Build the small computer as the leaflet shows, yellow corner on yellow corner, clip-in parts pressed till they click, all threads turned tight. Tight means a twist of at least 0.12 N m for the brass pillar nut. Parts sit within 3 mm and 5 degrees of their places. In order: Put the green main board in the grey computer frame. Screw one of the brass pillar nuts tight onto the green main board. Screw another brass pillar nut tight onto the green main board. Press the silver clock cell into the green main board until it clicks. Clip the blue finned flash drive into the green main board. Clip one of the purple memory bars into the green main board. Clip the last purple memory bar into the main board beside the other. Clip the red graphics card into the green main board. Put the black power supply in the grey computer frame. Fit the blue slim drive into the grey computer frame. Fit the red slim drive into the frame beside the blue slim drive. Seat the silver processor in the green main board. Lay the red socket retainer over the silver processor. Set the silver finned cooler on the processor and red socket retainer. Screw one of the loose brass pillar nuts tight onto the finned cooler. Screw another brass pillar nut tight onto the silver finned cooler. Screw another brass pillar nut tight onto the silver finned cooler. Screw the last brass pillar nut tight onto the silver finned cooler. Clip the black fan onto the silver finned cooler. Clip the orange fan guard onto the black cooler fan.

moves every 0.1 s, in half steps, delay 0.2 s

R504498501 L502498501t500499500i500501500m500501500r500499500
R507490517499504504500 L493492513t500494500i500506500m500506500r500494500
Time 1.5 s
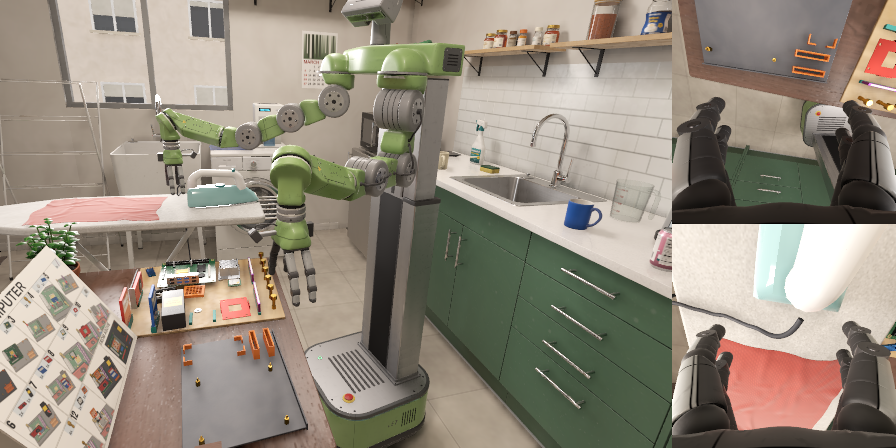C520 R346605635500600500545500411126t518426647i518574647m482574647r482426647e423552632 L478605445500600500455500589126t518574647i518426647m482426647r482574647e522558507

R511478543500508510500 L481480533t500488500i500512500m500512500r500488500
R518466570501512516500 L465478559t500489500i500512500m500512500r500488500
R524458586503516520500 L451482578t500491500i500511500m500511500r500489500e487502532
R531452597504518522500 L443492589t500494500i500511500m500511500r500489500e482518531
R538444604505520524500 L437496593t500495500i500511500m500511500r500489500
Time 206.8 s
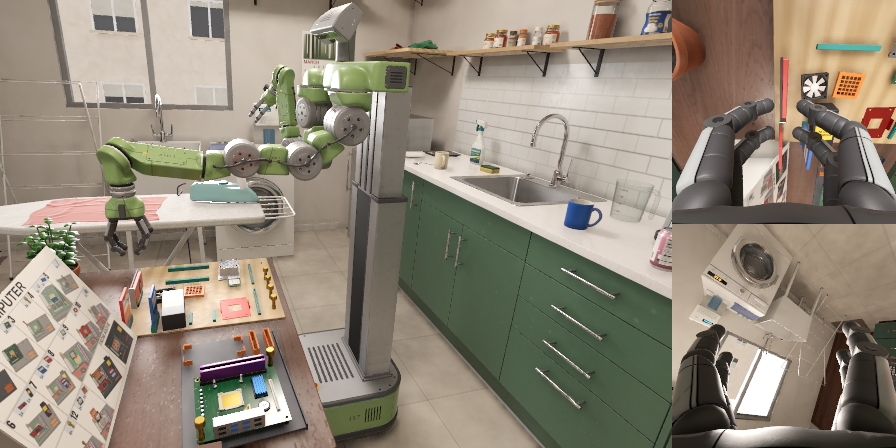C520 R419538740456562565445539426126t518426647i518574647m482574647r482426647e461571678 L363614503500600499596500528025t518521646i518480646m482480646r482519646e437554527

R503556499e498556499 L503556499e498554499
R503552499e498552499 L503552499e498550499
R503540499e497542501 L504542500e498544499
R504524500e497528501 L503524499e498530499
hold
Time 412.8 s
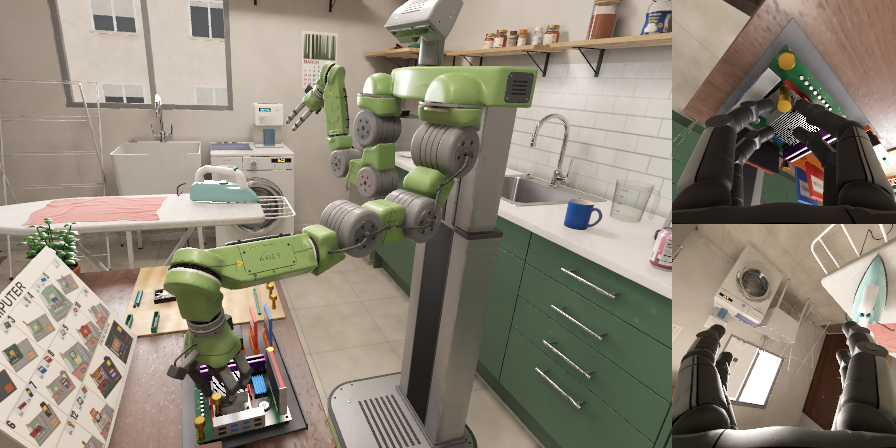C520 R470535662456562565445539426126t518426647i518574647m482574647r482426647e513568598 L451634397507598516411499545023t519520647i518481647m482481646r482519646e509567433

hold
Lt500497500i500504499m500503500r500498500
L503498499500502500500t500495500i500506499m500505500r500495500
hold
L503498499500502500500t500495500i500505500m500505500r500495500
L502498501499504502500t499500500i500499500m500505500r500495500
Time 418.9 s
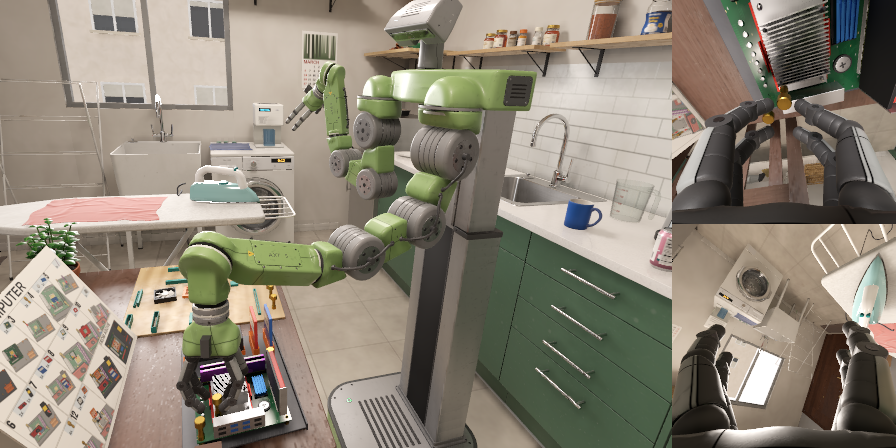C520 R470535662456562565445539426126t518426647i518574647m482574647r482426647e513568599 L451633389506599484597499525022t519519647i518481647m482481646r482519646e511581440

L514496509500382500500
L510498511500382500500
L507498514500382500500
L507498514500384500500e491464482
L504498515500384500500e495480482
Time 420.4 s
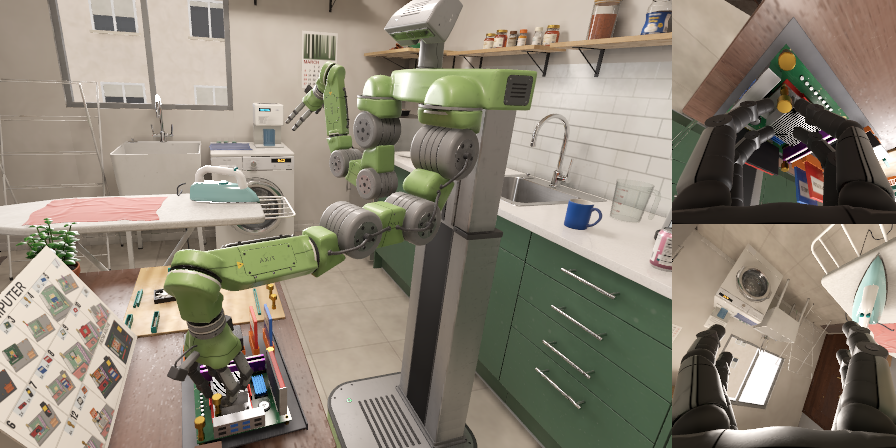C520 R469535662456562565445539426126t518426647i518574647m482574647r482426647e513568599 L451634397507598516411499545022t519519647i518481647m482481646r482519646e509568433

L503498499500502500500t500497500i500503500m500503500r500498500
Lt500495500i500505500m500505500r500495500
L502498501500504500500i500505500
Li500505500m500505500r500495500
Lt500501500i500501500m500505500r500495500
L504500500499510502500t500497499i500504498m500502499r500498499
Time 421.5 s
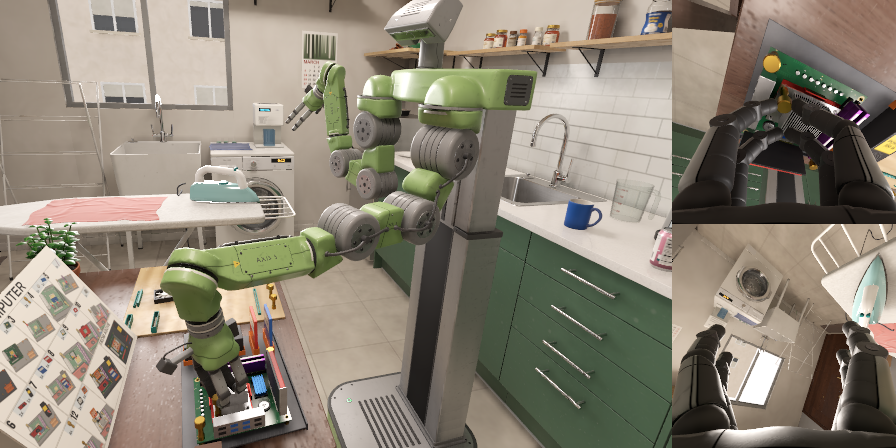C520 R470535662456562565445539426126t518426647i518574647m482574647r482426647e513568599 L453634396513598511439499579013t519514646i518486646m482493643r482507643e508569434

L502498486500618500500m500504498r500496498
L500498487500616500500
L498498486500616500500
L495498487500616500500
L492498489499618502500
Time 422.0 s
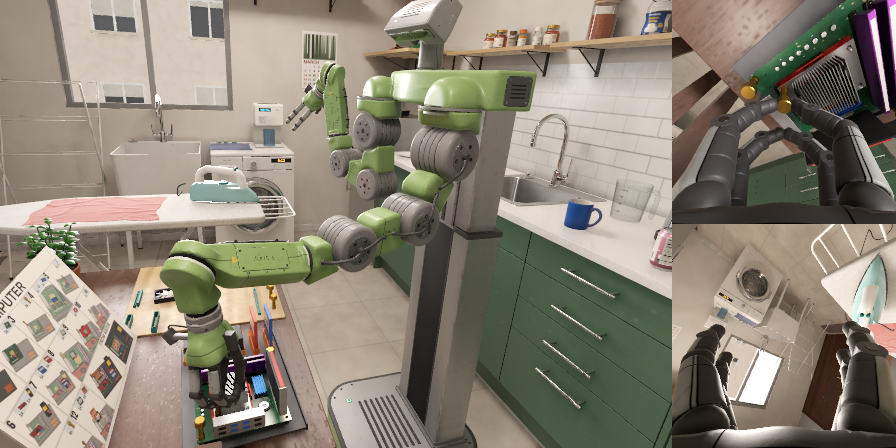C520 R470535662456562565445539426126t518426647i518574647m482574647r482426647e513568598 L453634391516599493547499588012t519514647i518486647m482494643r482506643e508579438

L490498493499618502500
L489498495500616500500
L488498497500616500500
L487498500500618500500
L488498503500618500500
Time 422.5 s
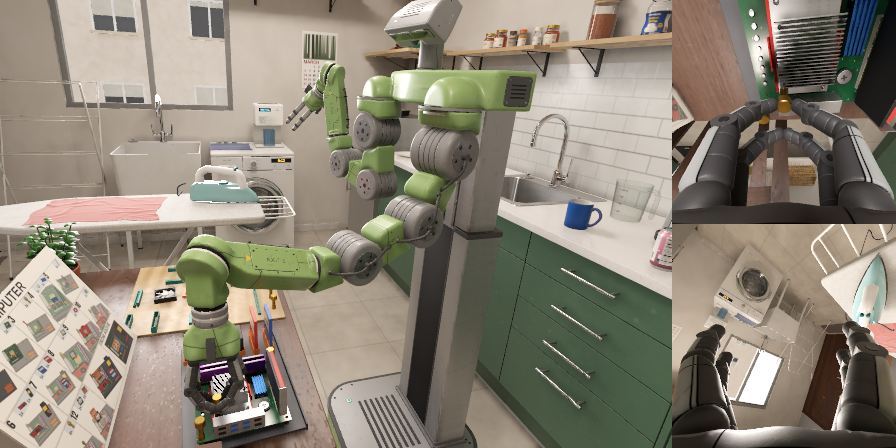C520 R470535662456562565445539426126t518426647i518574647m482574647r482426647e513568598 L450634389503599483599499514012t519514647i518486647m482494643r482506643e511586440

L489498506500616500500
L489498508502616501500
L492498512500618500500
L494498513499618502500
L498498514499618502500
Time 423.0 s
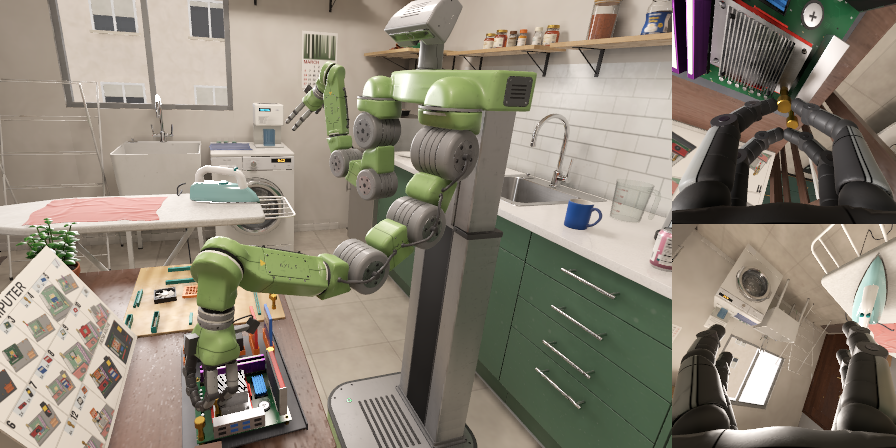C520 R470535662456562565445539426126t518426647i518574647m482574647r482426647e513568598 L446634391487599489562499421012t519514647i518486647m482494643r482506643e515591441

L501498516500616500500
L504498515500616500500
L507498514500618500500
L509498513500618500500
L513498510500616500500
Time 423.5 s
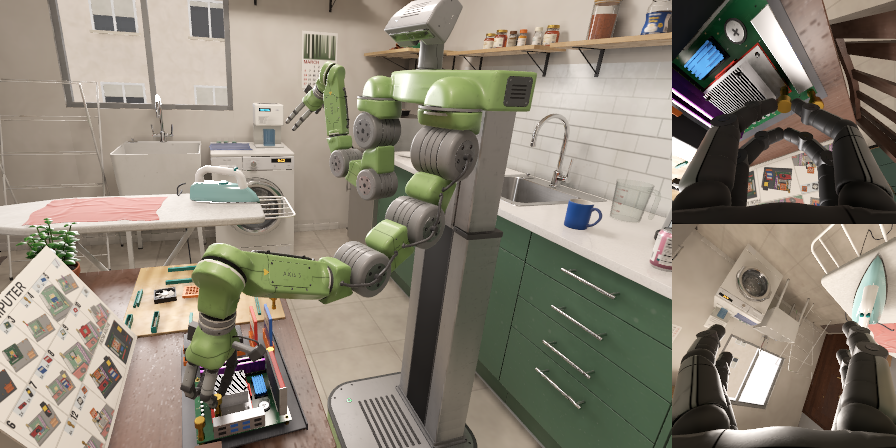C520 R469535662456562565445539426126t518426647i518574647m482574647r482426647e513568598 L446634395484598507453499412012t519514647i518486647m482494643r482506643e515590437

L514498509500616500500
L515498505500616500500
L516498503500610500500
L511498501500572500500
hold
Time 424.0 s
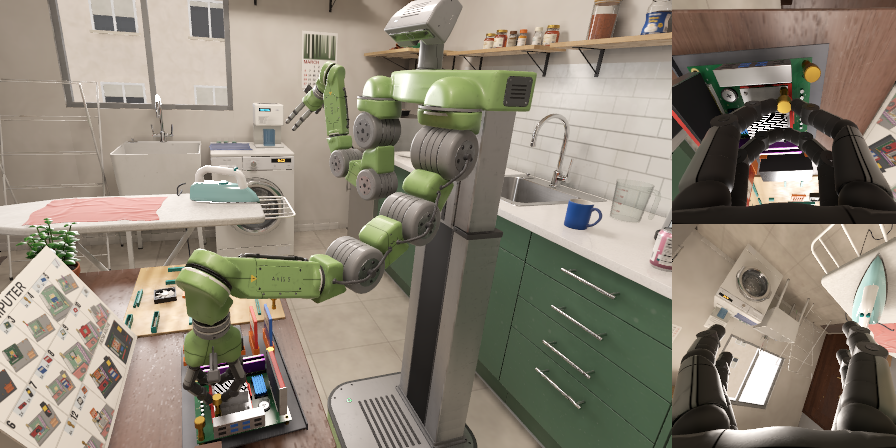C520 R469535662456562565445539426126t518426647i518574647m482574647r482426647e513568598 L449634397498598517400499495012t519514647i518486647m482494643r482506643e511586433

hold
hold
L502492501t500495498i501507497m500502499r500498499
L502486501500490500500t500499500i500501500m500501500r500499500
L496486500500450500500t500501500i500499500m500499500r500501500
L490490498500406500500t500502500i500499500m500498500r500502500
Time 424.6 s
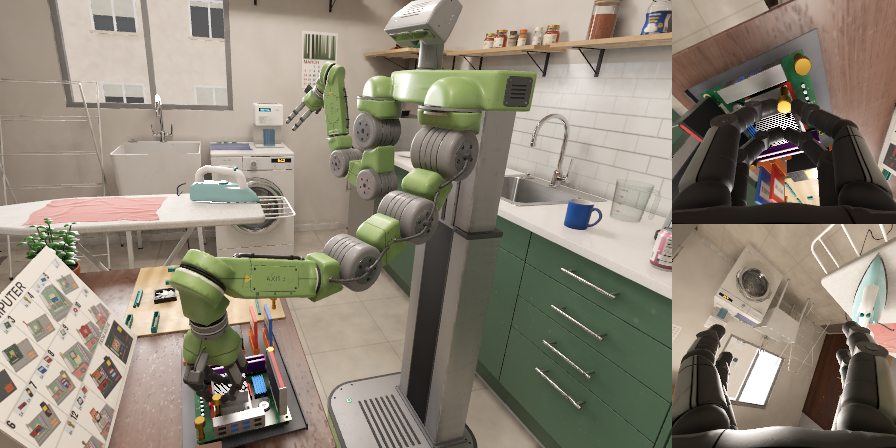C520 R469535662456562565445539426126t518426647i518574647m482574647r482426647e513568598 L450634397500598517400499506013t519515647i518485647m482494643r482507643e510585433

L488498497500382500500t500503500i500498500m500497500r500503500
L490500493500378500500t500503500i500497500m500497500r500503500
L491500491500376500500t500503499i500496499m500493501r500506501
L493500488500376500500t500502500m500492502r500507502
L495500487500378500500i500499500r500507503
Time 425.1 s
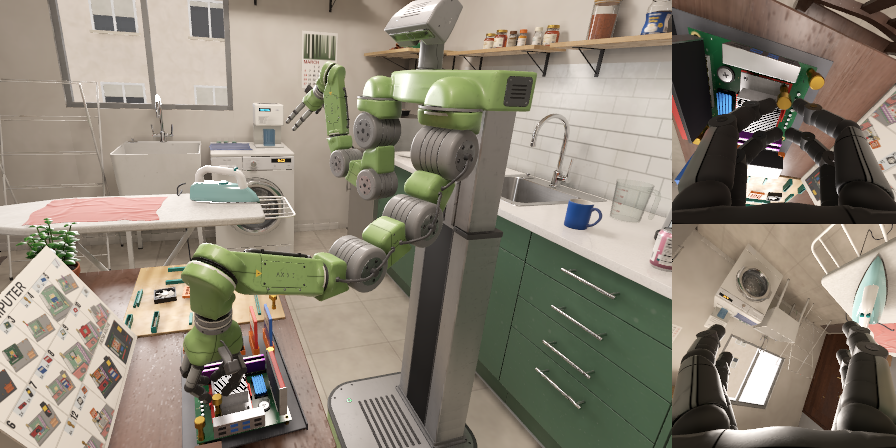C520 R470535662456562565445539426126t518426647i518574647m482574647r482426647e513568598 L447633396488599513424499435018t519517647i518483647m482491644r482509644e514587435

L498498486500378500500m500495502r500505502
L502498486500378500500t499500500r500504501
L507498486500378500500m500498501
L510500487500378500500
L512498488500378500500
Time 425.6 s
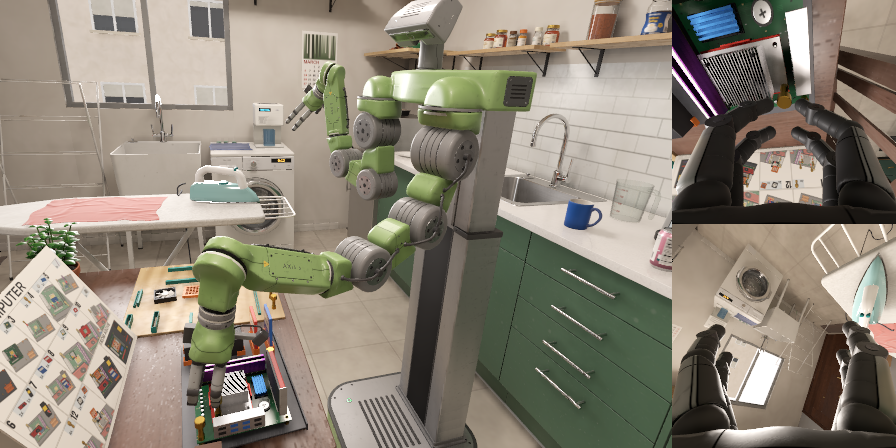C520 R470535662456562565445539426126t518426647i518574647m482574647r482426647e513568598 L445633392484599494534500406022t519519647i518481647m482482646r482518646e516589440

L513498491500376500500m500499500
L516498494500376500500
L517500497501378498500
L518498500501378498500
L516498503500376500500
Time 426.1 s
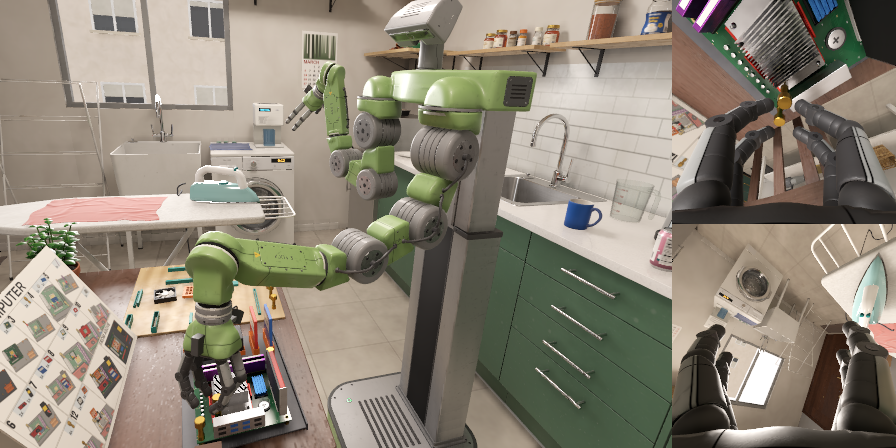C520 R469535662456562565445539426126t518426647i518574647m482574647r482426647e513568598 L449633389498599484599499488022t518519647i518481647m482481646r482519646e513583441

L514498507498376499500
L515498511498378499500
L512498512500378500500
L509498513500376500500
L507498514500376500500
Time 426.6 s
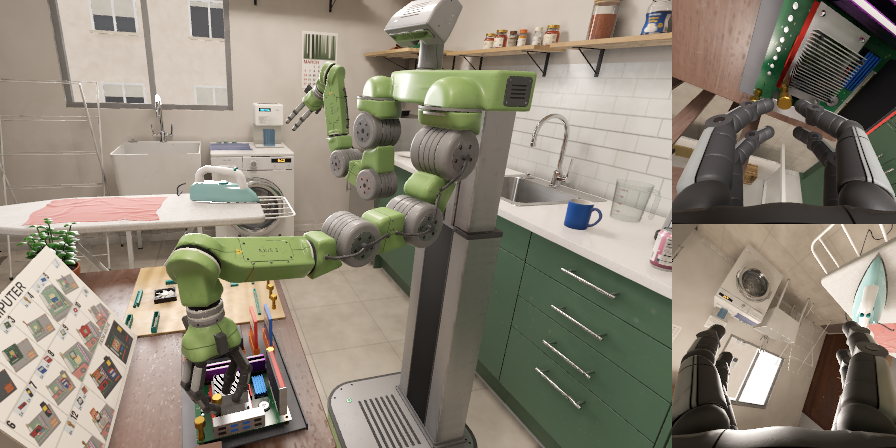C520 R469535662456562565445539426126t518426647i518574647m482574647r482426647e513568598 L453633391515599491556499583022t518519647i518481647m482481646r482519646e508571438

L501498516500376500500
L499498515500378500500
L496496514500378500500
L494500513500386500500
L497506507500426500500
